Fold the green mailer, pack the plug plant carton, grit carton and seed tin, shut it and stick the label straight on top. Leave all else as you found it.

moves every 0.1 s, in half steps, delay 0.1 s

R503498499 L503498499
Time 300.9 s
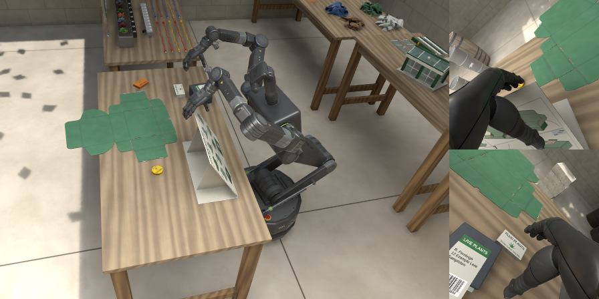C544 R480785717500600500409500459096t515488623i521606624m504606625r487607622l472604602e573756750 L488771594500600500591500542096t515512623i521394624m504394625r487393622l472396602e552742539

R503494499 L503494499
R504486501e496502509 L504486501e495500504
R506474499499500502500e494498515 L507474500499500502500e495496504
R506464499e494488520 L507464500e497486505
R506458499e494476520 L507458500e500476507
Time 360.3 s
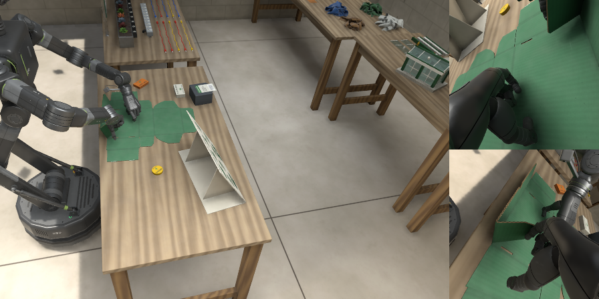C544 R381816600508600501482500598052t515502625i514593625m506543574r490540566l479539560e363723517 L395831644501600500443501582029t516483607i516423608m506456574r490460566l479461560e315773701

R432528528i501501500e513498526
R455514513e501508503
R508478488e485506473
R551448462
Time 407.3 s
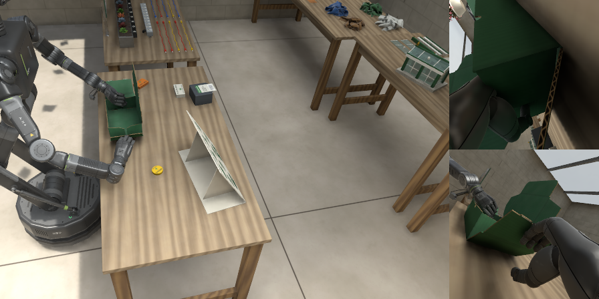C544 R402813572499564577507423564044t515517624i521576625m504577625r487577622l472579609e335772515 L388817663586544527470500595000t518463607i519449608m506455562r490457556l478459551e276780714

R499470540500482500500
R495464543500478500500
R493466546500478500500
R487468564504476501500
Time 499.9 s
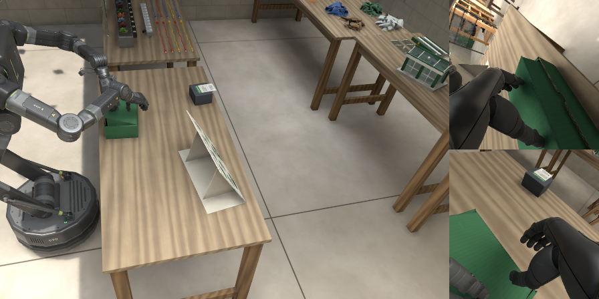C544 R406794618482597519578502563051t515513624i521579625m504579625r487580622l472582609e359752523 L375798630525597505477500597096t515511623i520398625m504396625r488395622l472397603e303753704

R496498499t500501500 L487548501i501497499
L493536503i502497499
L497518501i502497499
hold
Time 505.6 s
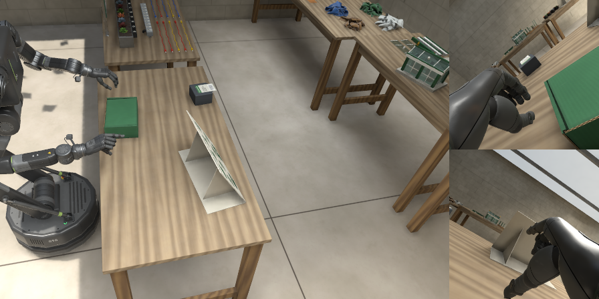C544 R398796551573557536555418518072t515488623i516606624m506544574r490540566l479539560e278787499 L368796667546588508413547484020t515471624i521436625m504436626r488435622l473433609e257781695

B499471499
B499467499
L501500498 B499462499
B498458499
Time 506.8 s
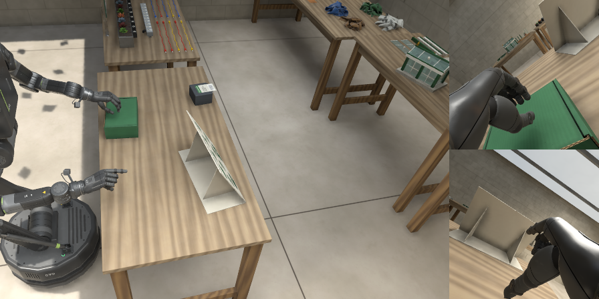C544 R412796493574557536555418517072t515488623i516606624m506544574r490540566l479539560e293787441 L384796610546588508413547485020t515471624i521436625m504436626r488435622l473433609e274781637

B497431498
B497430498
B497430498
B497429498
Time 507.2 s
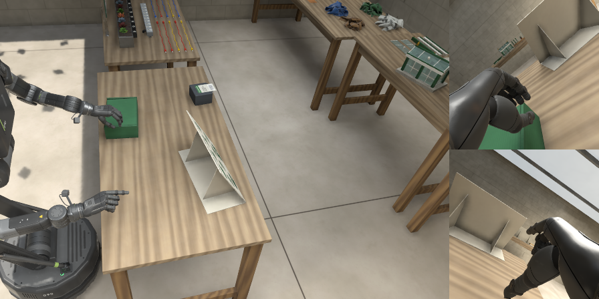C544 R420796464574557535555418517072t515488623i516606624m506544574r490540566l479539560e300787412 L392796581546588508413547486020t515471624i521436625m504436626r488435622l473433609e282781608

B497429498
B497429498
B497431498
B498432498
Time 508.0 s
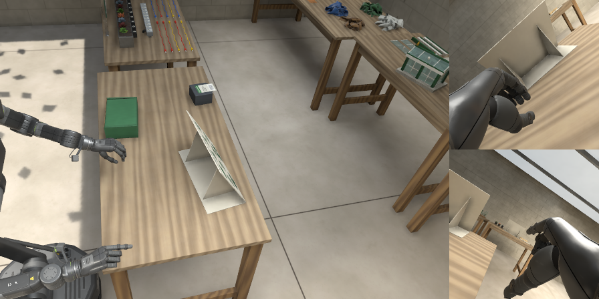C544 R433796406574557534555418516072t515488623i516606624m506544574r490540566l479539560e313787356 L408796523546588507413547487020t515471624i521436625m504436626r488435622l473433609e297781553

B498443499
B498446499
B498450499
B498454498
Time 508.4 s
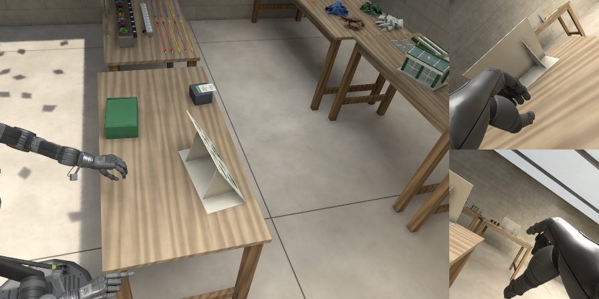C544 R439796382575557534555418516072t515488623i516606624m506544574r490540566l479539560e318787334 L413796499546588507413547487020t515471624i521436625m504436626r488435622l473433609e303781530

B498458499
B499463499
B499467499
B499471499
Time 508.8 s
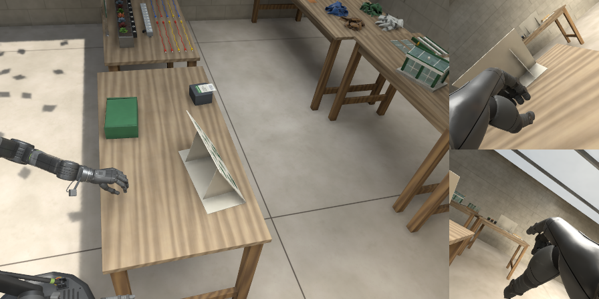C544 R443796365575557534555418516072t515488623i516606624m506544574r490540566l479539560e321787318 L418796483546588507413547488020t515471624i521436625m504436626r488435622l473433609e308781515

B499476499
B499482499
B499487500
B500492500
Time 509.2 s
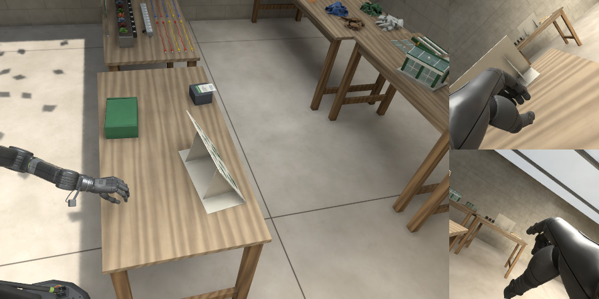C544 R445796355575557534555418516072t515488623i516606624m506544574r490540566l479539560e323787310 L420796473546588507412547488020t515471624i521436625m504436626r488435622l473433609e309781506

B500496501
B500497504
B500493510
B500487517
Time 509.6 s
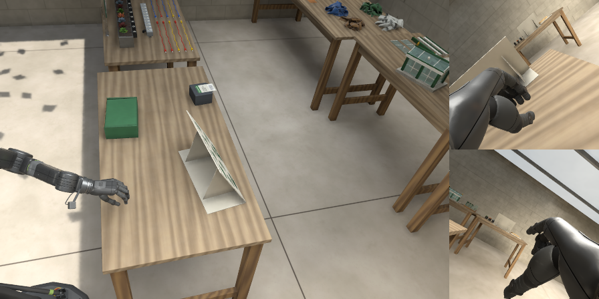C544 R445796355575557534555418516072t515488623i516606624m506544574r490540566l479539560e325787308 L420796473546588507413547487020t515471624i521436625m504436626r488435622l473433609e309781504

B500482524
B501477531
B501472538
B501468544
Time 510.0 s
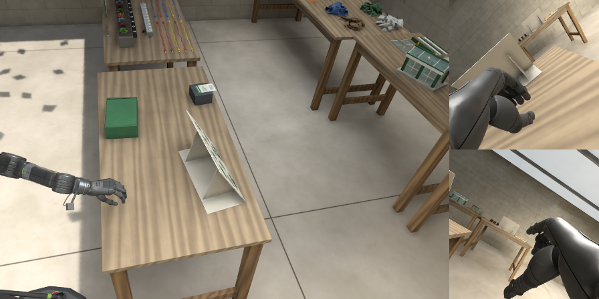C544 R451796357572557540554418521072t515488623i516606624m506544574r490540566l479539560e336787300 L416796472546588511414547481020t515471624i521436625m504436626r488435622l473433609e303782494

B502463551
B502460555
B502456561
B503452567
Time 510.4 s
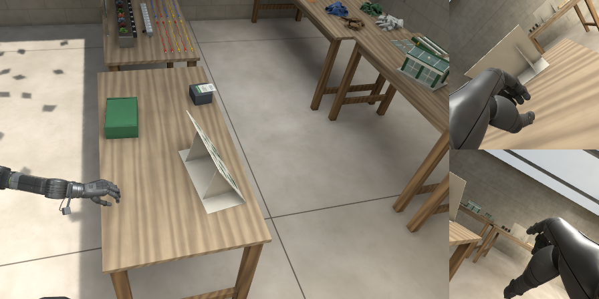C544 R461796363565557550550418528072t515488623i516606624m506544574r490540566l479539560e357787289 L410796471544588517418547468020t515471624i521436625m504436626r488435622l473433609e294781475

B504449570
B504445575
B504443578
B504442581
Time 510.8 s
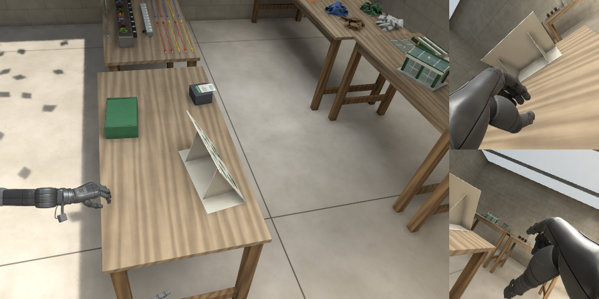C544 R475796373553557563543418538072t515488623i516606624m506544574r490540566l479539560e389787279 L401796469539588526426547451020t515471624i521436625m504436626r488435622l473433609e287781447

B505439584
B505438585
L503500502 B505437586
B505437588
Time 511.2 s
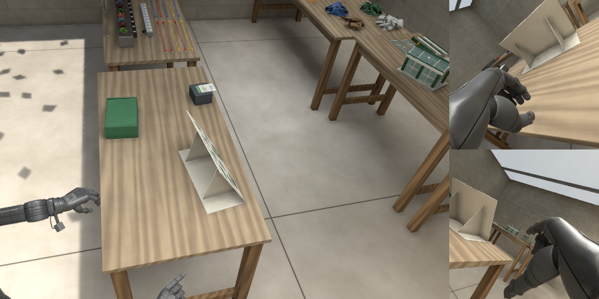C544 R487796388536557574532418548072t515488623i516606624m506544574r490540566l479539560e427787276 L393796463531588535440547435020t515471624i521436625m504436626r488435622l473433609e287781415

B505436589
B505437587
B505438585
B505439585
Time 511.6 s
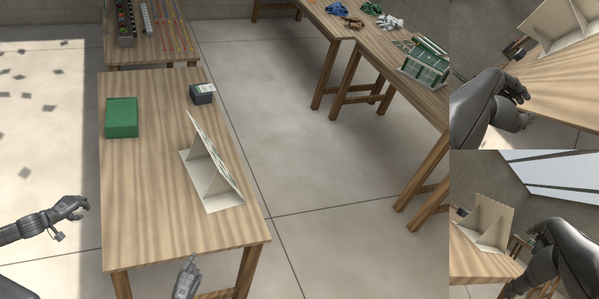C544 R495796407516557580519418554072t515488623i516606624m506544574r490540566l479539560e466787283 L385796455521588542459547422020t515471624i521436625m504436626r488435622l473433609e295781381

R501500503 B505441581
B504443579
B504445576
B503448573
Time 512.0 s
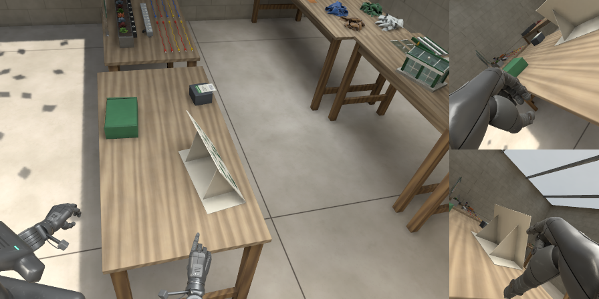C544 R498796426497557582506418557072t515488623i516606624m506544574r490540566l479539560e499787298 L380796447511588546479547414020t515471624i521436625m504436626r488435622l473433609e310781354

B503450568
B503453564
B503457558
B502462553
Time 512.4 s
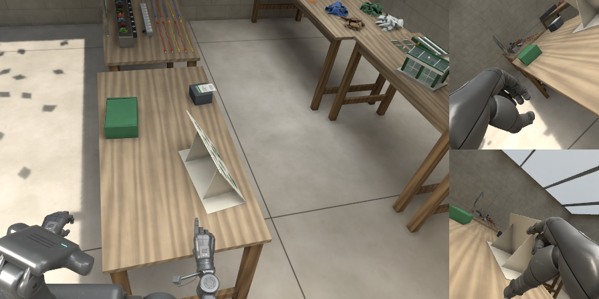C544 R498796442481557580495418557072t515488623i516606624m506544574r490540566l479539560e522787316 L377796439502588547496547412020t515471624i521436625m504436626r488435622l473433609e326781335

B501466547
B501471541
B501476534
B501480527
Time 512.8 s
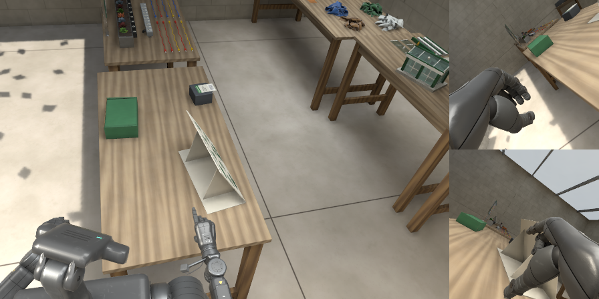C544 R495796452470557576487418556072t515488623i516606624m506544574r490540566l479539560e535787329 L376796433495588547508547412020t515471624i521436625m504436626r488435622l473433609e338781324

B500485521
B500490514
B500495507
B500497501
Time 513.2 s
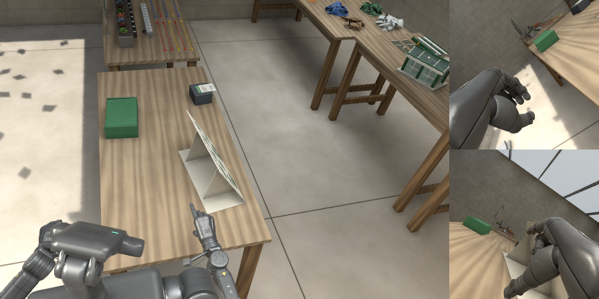C544 R494796456466557575484418555072t515488623i516606624m506544574r490540566l479539560e540787335 L376796431493588546513547413020t515471624i521436625m504436626r488435622l473433609e343781320

B500494499
B500487500
B500479500
B500472500
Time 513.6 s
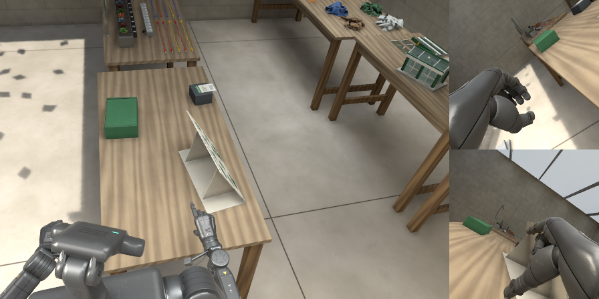C544 R496795457466557575483418555072t515488623i516606624m506544574r490540566l479539560e544787336 L378796432493588546513547413020t515471624i521436625m504436626r488435622l473433609e348781322

B500467499
B500461499
B500456499
B500451500
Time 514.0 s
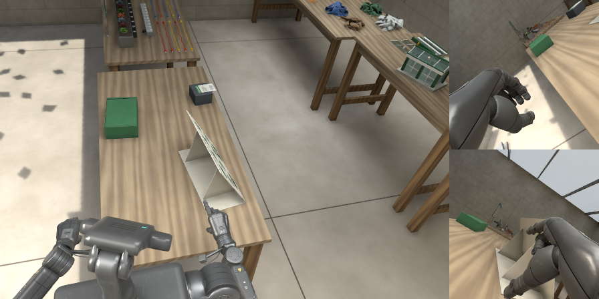C544 R511796461466557575484418555072t515488623i516606624m506544574r490540566l479539560e559787340 L394796436493588546512547413020t515471624i521436625m504436626r488435622l473433609e363781326

B500447499
B500443499
B500440499
B500436499
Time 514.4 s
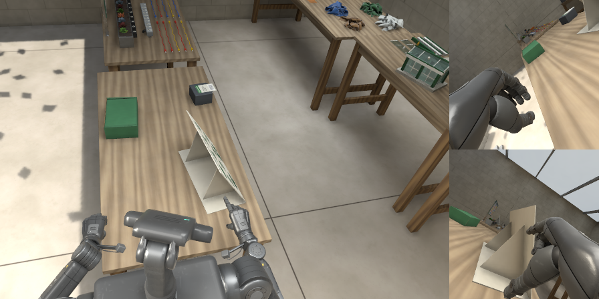C544 R533796467466557575484418555072t515488623i516606624m506544574r490540566l479539560e582787346 L416796442493588546512547413020t515471624i521436625m504436626r488435622l473433609e386781333

B500434499
B500432499
B500431499
B499431499
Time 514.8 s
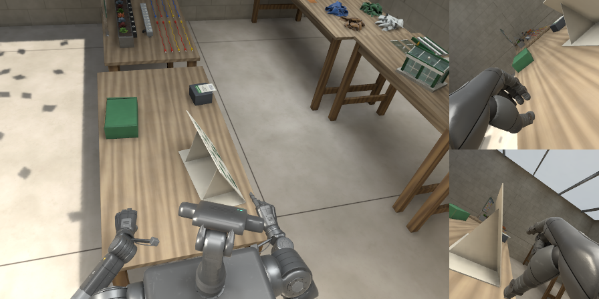C544 R561796475467557575484418555072t515488623i516606624m506544574r490540566l479539560e610787354 L443796450493588546512547412020t515471624i521436625m504436626r488435622l473433609e413781341

B500431499
B500432499
B500435499
B500437499
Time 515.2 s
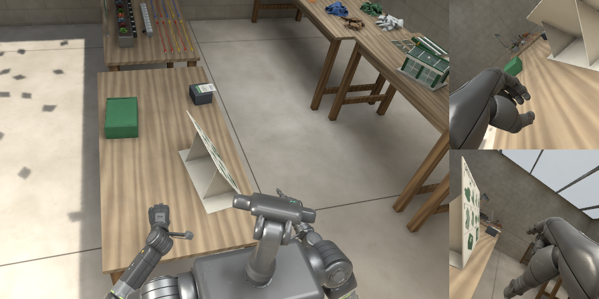C544 R590796482467557575485418556072t515488623i516606624m506544574r490540566l479539560e637787361 L472796458493588546512547412020t515471624i521436625m504436626r488435622l473433609e441781349

B500438499
B500442499
B500447499
B500451499
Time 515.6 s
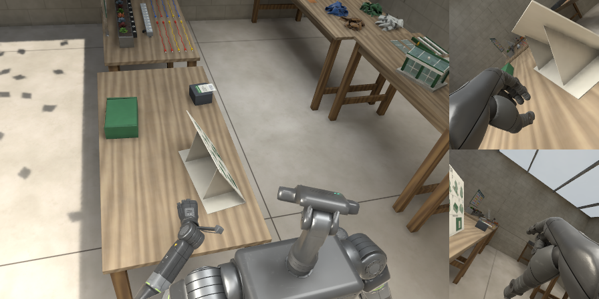C544 R614796489467557575485418556072t515488623i516606624m506544574r490540566l479539560e661787367 L497796465493588546511547412020t515471624i521436625m504436626r488435622l473433609e464781355

B500456499
B500461499
B500466500
B500472500
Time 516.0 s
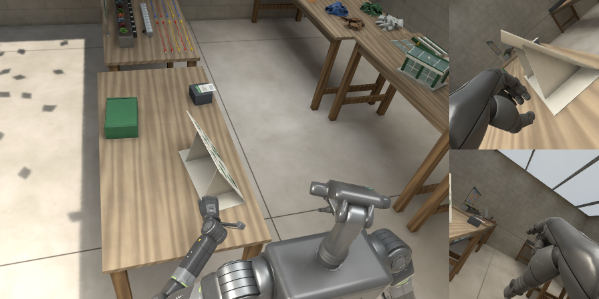C544 R632796493467557575485418556072t515488623i516606624m506544574r490540566l479539560e677787371 L514796470494588546511547412020t515471624i521436625m504436626r488435622l473433609e481781360

B500479500
B500486499
B500493500
hold
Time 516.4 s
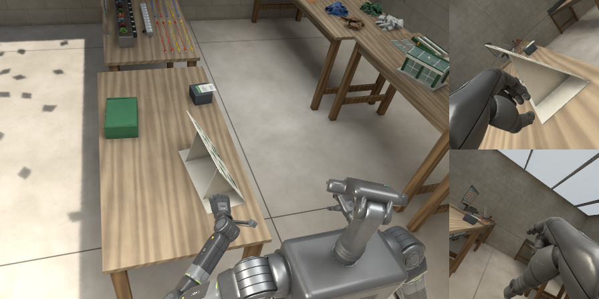C544 R640796495467557575485418556072t515488623i516606624m506544574r490540566l479539560e684787373 L522796472494588546511547412020t515471624i521436625m504436626r488435622l473433609e487781362

hold
hold
hold
hold
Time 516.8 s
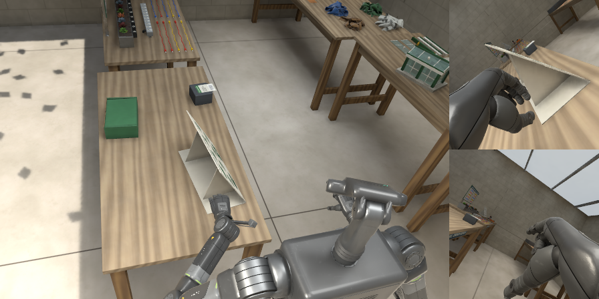C544 R639796495467557575485418556072t515488623i516606624m506544574r490540566l479539560e683787373 L521796472494588546511547412020t515471624i521436625m504436626r488435622l473433609e487781362

Rt500505501i499495501 L497530529
Rt500510502i499489502 L492562560
Rt500513501i499487501 L491578574
Rt500513500i500486500 L492580572
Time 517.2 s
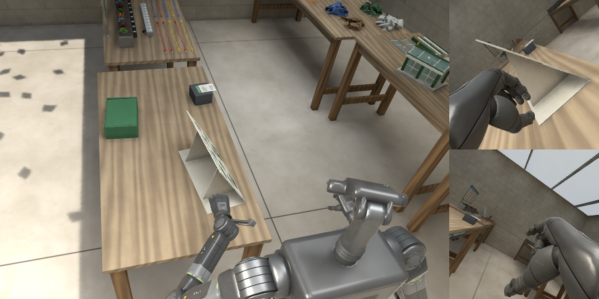C544 R640796495467557575485418556061t515495625i515598625m506544574r490540566l479539560e684787373 L521804479494588546511547412020t515471624i521436625m504436626r488435622l473433609e491784367

Rt500510500i500488500 L493586556
Rt500510500i500488500 L496590538
Rt500513500i500487500 L496570519
Rt500511500i500488500 L498542511
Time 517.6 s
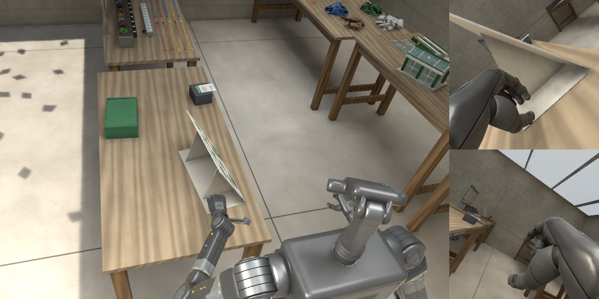C544 R640796495467557575485418556040t515508625i515582625m506544574r490540566l479539560e684787373 L519822489494589546511546412020t515471624i521436625m504436626r488435622l473433609e499788371

Rt500510500i500488500 L494518515
Rt500509500i500490500 L490506525
Rt500509500i500495500 L484502530e491488528
Rt500501499i500497499 L478502531
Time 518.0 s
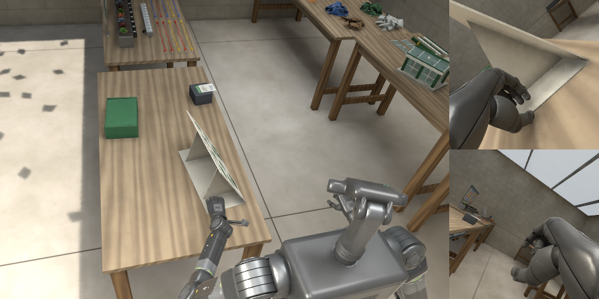C544 R640796495467557575485418556020t515521625i515569625m506544574r490540566l479539560e684787373 L518825493494588547511547412019t515470624i521436625m504436626r488435622l473433609e500787375

Rt501512497i502485496m500500498r500500498l500501498 L471504531500500500500
Rt500503500i500498500m500499500r499500500l500501500 L471504531
Rt501508499i501495499m500500499r500500499l500500499 L471504528
Rt500496501i499507502m500500501r500500501l500500501 L472502530t499502501
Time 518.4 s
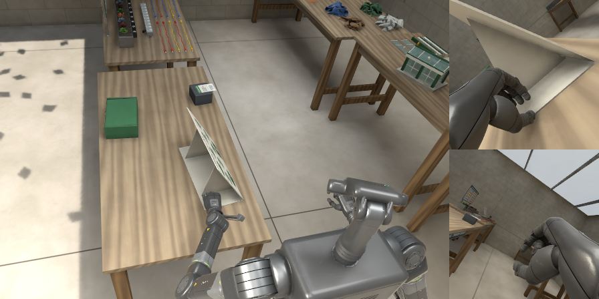C544 R640796495467557575485418556008t515529624i516561624m506543574r490540565l479539559e683787373 L514825499494588546511547412019t516470624i521436625m504436626r488435622l473433609e498785380

Rt499498501 L472502530
Rt499497501l500500501 L472502530t498502501
L480504518
hold
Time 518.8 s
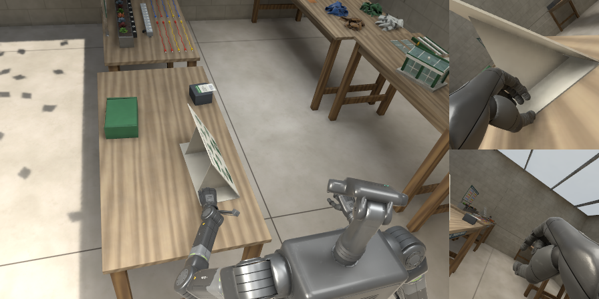C544 R640796495467557575485418556013t515527625i515566625m506544574r490540566l479539560e683787373 L509825504494588547511547412020t516471625i521436625m504436626r488435622l473433609e497782385

Lt497502500
hold
hold
L502476470494508501500t497508500i500495500m500495500r500496500l500496500
L504452437489518502500t498516500i500490500m500490500r500490500l500490500
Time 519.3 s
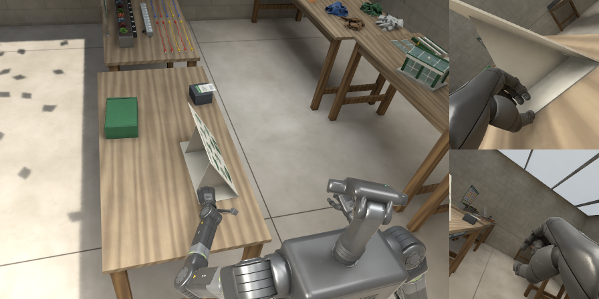C544 R640796495467557575485418556013t515527625i515566625m506544574r490540566l479539560e683787373 L509825504494588546511547412019t515470624i521436626m504435626r488435622l473433609e494781383

L500438415486522503500t500516500i500486500m500486500r500490500l500487500
L496442410484524501500t502510500r500489500l500490500
L491446407483524500500l500494500
L489446407483524500500t501500500
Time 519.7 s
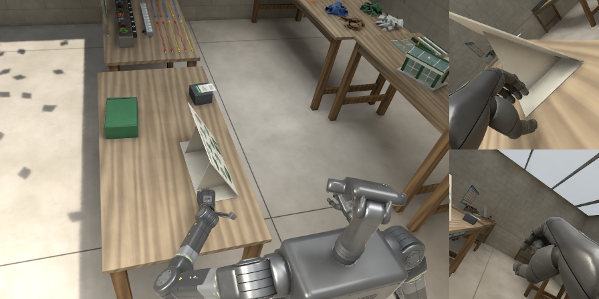C544 R639796495467557575485418556013t515527625i515566625m506544574r490540566l479539560e683787373 L509813487499592538496538408049t514486625i521422626m504422626r488423622l473420609e475769373

L488448409484522501500
L489448410484522501500
L490448408484524501500
L489446407483524500500
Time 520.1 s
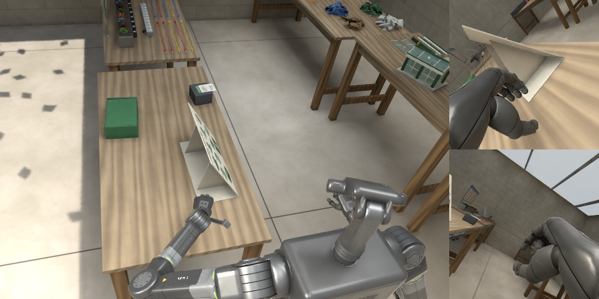C544 R639796495467557575485418556013t515527625i515566625m506544574r490540566l479539560e683787373 L506803468503596528482528406050t515486625i521421626m504421626r488420622l473418609e462751362

L489446407483522500500
L490450416484522501500
L494468445490514500500
L499486477
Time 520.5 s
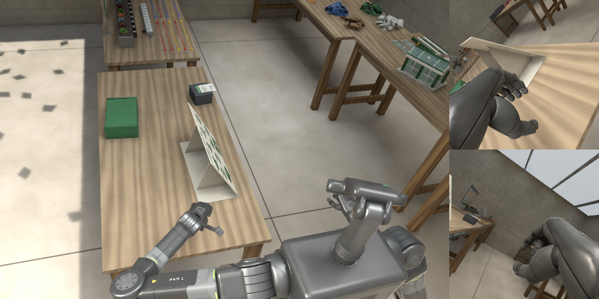C544 R639796495467557575485418555013t515527625i515566625m506544574r490540566l479539560e683787373 L504793450505598518467519407050t515486625i521421626m504421626r488420622l473418609e456734352

hold
hold
hold
B500499502
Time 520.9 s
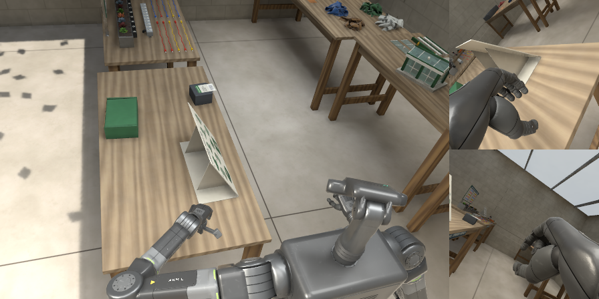C544 R639796495467557575485418556013t515527625i515566625m506544574r490540566l479539560e683787373 L504793449506598517467518407050t515486625i521421626m504421626r488420622l473418609e456733352

B500495506
B500490513
B500484521
B500479528
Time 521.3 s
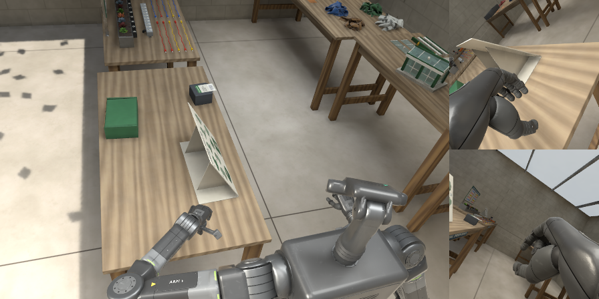C544 R638795497466557574483418555013t515527625i515566625m506544574r490540566l479539560e687787377 L504793447506598517469518407050t515486625i521421626m504421626r488420622l473418609e461733348

B501473535
B501468541
B501463549
B502459554
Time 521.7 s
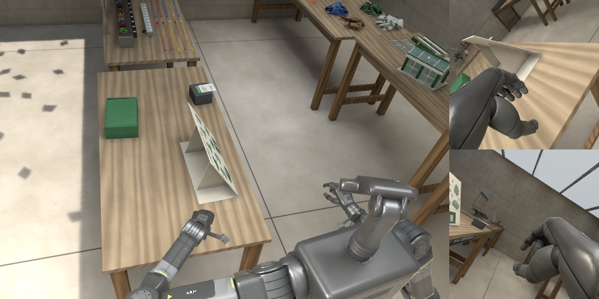C544 R636796505458557570477418553013t515527625i515566625m506544574r490540566l479539560e697787392 L508793441504598517479518404050t515486625i521421626m504421626r488420622l473418609e476733337

B502455559
B503451564
B503448569
B503444573
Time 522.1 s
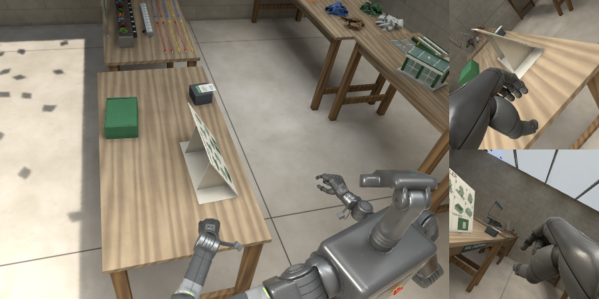C544 R629795517446557562468418548013t515527625i515566625m506544574r490540566l479539560e710787418 L515793431501598518497518402050t515486625i521421626m504421626r488420622l473418609e503733323

B503441577
B504439580
B505437583
B505436584
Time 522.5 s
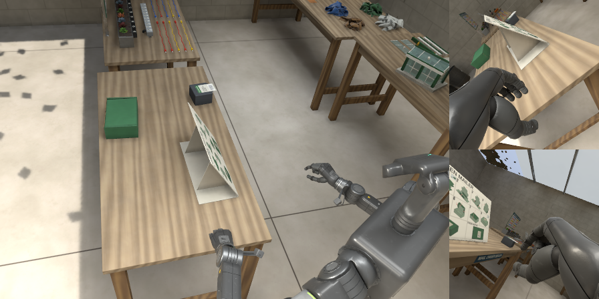C544 R618796531433557548458418540013t515527625i515566625m506544574r490540566l479539560e720787454 L526793421497598517519518404050t515486625i521421626m504421626r488420622l473418609e540733313

B505434586
B505433588
B505435587
B505434588
